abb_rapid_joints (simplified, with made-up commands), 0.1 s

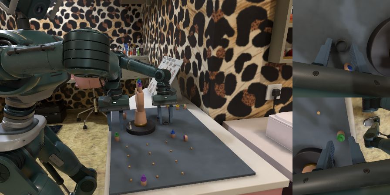R joints 98 39 -111 127 -94 73 -4, 336 -125 68, 0 0 -100, -100 0 0, 30. L joints 81 7 -96 57 97 -68 -43, 561 -16 26, 0 -26 -97, -100 -1 0, 37. Torso joints 379. Base. Camera 355 -815 386, 14 95 -29, 99 -16 -3
T_ROB_R: MoveAbsJ [98.0,39.3,-111.0,126.6,-94.2,73.5,-3.6], v10, fine, tool0;
T_ROB_R: g_MoveTo 30.5;
T_ROB_L: MoveAbsJ [81.3,7.5,-96.3,56.5,97.2,-67.9,-42.7], v10, fine, tool0;
T_ROB_L: g_MoveTo 37.3;
Set_torso [379.2];
Set_base [0.0,0.0,0.0];

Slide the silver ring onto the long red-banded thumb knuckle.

T_ROB_L: MoveAbsJ [81.1,7.5,-96.4,56.5,97.1,-67.7,-42.5], v30, fine, tool0;
T_ROB_L: g_MoveTo 0.0;
